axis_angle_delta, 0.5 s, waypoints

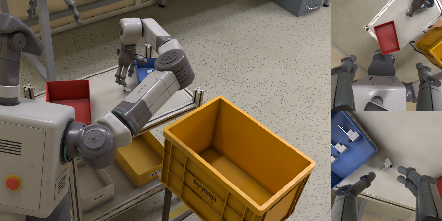R 746 -210 723, -2 4 -100, -96 28 3, 47, tips 0 -33 145, 12 31 146, -12 31 146. L 488 -41 1132, 0 0 -100, 0 -100 0, 126, tips 0 75 145, 12 -74 147, -12 -74 147. Camera -649 -521 1879, 73 7 -68, 17 -98 7

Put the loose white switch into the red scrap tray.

right position: 0.0 -0.2 -2.0; rotation: -0.24 -0.04 0.97 8.8; gripper: 4.8; thumb: 0.0 0.0 0.0; index: 0.0 0.0 0.0; middle: 0.0 0.0 0.0
left position: 0.0 0.0 0.0
